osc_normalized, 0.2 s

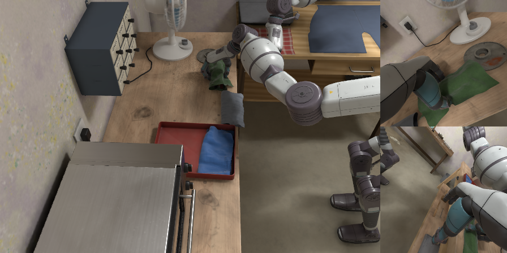R 585 -301 886, 21 -1 -98, 0 100 -1, 110, tips 21 -7 153, 30 123 155, 5 123 154. L 820 -253 840, 0 0 -100, -100 -2 0, 53, tips 22 -19 153, 30 -92 154, 5 -92 154. Base. Camera 791 1004 1855, 9 -67 -74, -100 -9 -4

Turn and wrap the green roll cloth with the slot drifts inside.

[-0.011, 0.002, -0.142, 0.000, 0.000, 0.000, -0.84, 0.000, 0.000, 0.000, 0.000, 0.000, 0.000, 0.000, 0.000, 0.000, 0.000, 0.000, 0.000, 0.000, 0.000, 0.000, 0.37, 0.000, 0.000, 0.000, 0.000, 0.000, 0.000, 0.000, 0.000, 0.000, 0.000, 0.000, 0.000]
